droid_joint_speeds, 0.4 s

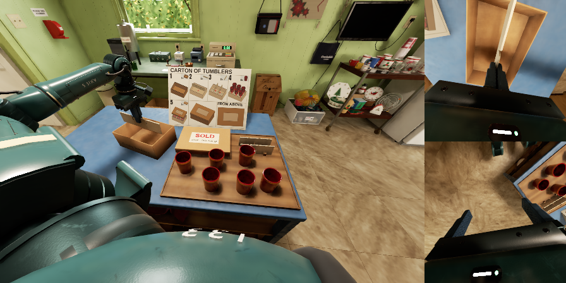R joints 121 48 -79 105 -58 115 -114, 360 -209 357, 0 0 -100, 0 100 0, 110. L joints 113 95 -105 90 -94 98 -84, 337 592 134, 0 3 -100, -98 -20 0, 2. Torso joints 336. Base. Head 35 42. Camera 98 48 470, 61 42 -67, 57 -82 0

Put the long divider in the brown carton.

[0.00, 0.00, 0.00, 0.00, 0.00, 0.00, 0.00, 0.00, -0.05, 0.01, -0.04, 0.02, 0.02, -0.09, 0.02, 1.00, 0.000, 0.000, 0.000, 0.000, 0.00, 0.00]
